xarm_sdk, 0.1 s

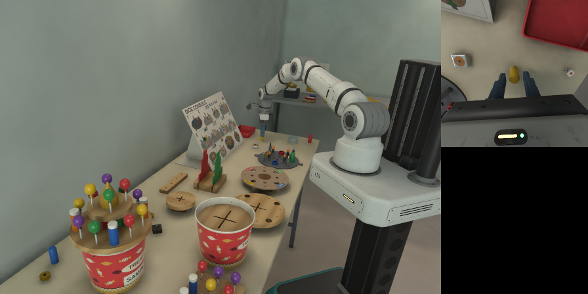R 35 -713 45, 0 0 -100, -43 -90 0, 34. Base. Camera 830 741 642, -33 -86 -39, -94 34 4
arm.set_servo_cartesian([35.2, -713.4, 45.5, -179.9, -0.1, -25.6])
arm.set_gripper_position(259)
base.move(0.0, 0.0, 0.0)

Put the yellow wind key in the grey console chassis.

arm.set_servo_cartesian([35.3, -713.5, 41.9, -180.0, -0.1, -25.6])
base.move(-0.2, 0.0, 0.0)
